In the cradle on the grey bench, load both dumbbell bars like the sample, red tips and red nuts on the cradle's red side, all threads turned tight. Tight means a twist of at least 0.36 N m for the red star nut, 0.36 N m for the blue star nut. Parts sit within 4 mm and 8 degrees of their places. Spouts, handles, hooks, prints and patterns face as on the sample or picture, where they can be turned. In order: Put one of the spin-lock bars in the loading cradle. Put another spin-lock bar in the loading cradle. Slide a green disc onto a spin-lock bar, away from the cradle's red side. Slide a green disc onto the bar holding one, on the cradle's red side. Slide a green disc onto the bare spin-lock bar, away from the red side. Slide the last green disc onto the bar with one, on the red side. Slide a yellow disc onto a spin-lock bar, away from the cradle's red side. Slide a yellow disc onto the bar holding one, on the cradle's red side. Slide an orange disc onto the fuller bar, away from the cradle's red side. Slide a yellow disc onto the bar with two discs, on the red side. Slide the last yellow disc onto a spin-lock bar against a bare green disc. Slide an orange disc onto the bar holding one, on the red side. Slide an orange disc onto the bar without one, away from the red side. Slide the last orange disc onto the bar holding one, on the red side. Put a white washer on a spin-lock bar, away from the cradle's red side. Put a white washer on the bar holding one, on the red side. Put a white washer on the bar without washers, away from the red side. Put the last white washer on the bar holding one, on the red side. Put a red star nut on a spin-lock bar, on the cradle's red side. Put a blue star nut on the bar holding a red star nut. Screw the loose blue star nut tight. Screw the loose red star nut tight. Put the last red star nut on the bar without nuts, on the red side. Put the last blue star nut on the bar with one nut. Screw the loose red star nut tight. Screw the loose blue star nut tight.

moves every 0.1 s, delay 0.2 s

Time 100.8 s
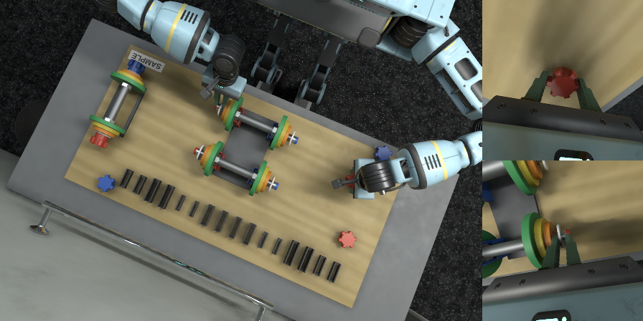C583 R481765325486594470409500540012e422695375 L582783269501600500504500600053e653718296

R502494501 L500487500
R503487502499500498500e500492506 L493480501499497503500e500490499
R504478503499502496500e499488511 L480475505499491507500
R505474498498507491500 L466473509499485510500
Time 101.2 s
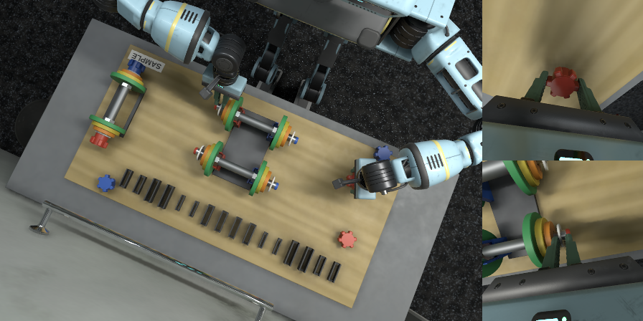C583 R481763325487594470409500541012e422693377 L581778269499600500502500600053e653716296

R505474487496512484500 L456475511499481513500
R504477480496516479500 L450477512500479516500
R504478479498517477500 L449478512501479517500e486495492
R505477479499517477540 L449477512502479517500e484493492
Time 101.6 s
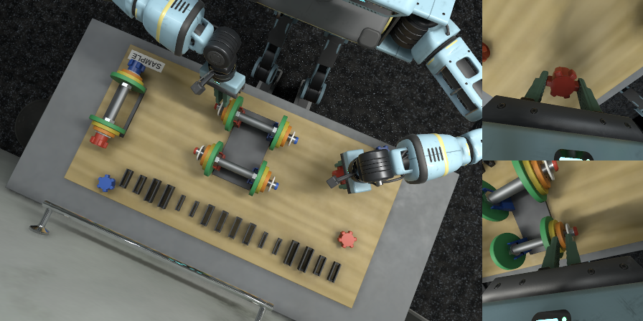C583 R483752321502594467419521555012e419693382 L563767273481598495475500597053e648713294

R505477479500516478540 L450477512503479518500e482494492
R504478479501516478540 L450477512505480518500e482495492
R504477479503516477540 L450476512506481518500e478497491
R504477479504515477527 L450475512507481518500e476498491
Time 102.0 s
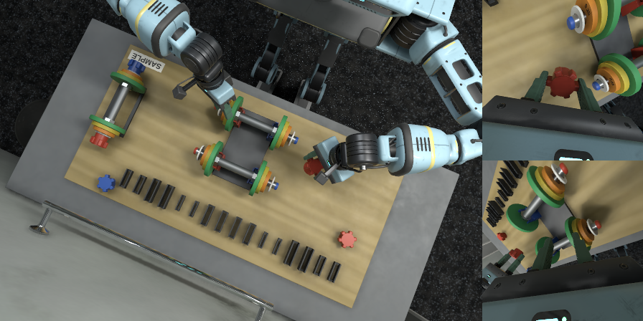C583 R485741311525590464447544573051e417696385 L540757278458590490448485584053e640710290

R505477479505515477500 L450476512508481519500e476496492
R505477479506514477500 L451476512509482519500
R504476480507513477500 L451475512510483519500
R505481481508512479500 L452476511511485519500
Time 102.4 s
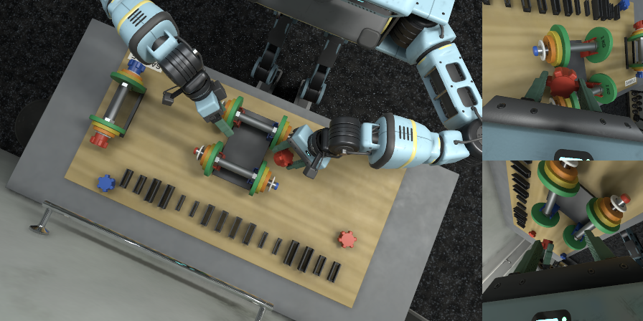C583 R487731302547580463483549585078e417698383 L518746283438577485434460563053e629709286

R508490483507509484500 L454477511511486518500
R509498486504505490500 L461481509509489515500e472502496
R508503492501502495500 L473488506506493511500
R505504497 L485494503504496506500
